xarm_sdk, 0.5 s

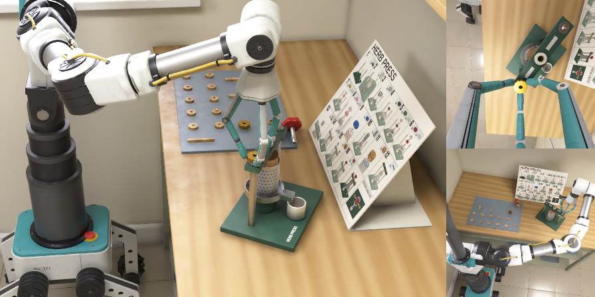R 497 -604 199, 0 0 -100, 91 -42 0, 27, tips 0 -20 199, 17 10 199, -18 10 199. Base. Camera 272 -1814 1025, 11 83 -55, 99 -12 2
arm.set_servo_cartesian([496.6, -603.9, 199.1, -179.9, 0.1, 65.2])
arm.set_gripper_position(133)
arm.move_thumb(0.0, -19.8, 198.9)
arm.move_index(17.4, 10.3, 199.2)
arm.move_middle(-17.9, 9.7, 199.0)
base.move(0.0, 0.0, 0.0)

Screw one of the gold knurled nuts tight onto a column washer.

arm.set_servo_cartesian([496.9, -604.3, 199.7, -179.8, 0.1, 36.3])
arm.set_gripper_position(55)
arm.move_thumb(0.0, 1.9, 191.9)
arm.move_index(-8.4, -5.3, 188.6)
arm.move_middle(8.5, -4.6, 188.3)
base.move(-0.1, -0.1, 0.0)
